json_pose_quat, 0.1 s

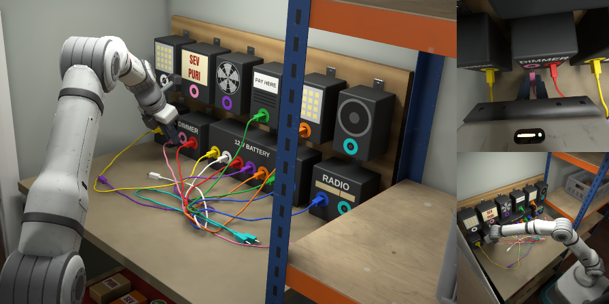R 661 404 61, 50 1 -87, 1 -100 -1, 11. Camera -289 -744 667, 65 64 -40, 71 -70 4
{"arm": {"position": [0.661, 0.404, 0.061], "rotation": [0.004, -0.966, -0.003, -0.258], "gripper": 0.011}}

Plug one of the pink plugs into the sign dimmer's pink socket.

{"arm": {"position": [0.670, 0.404, 0.061], "gripper": 0.000}}
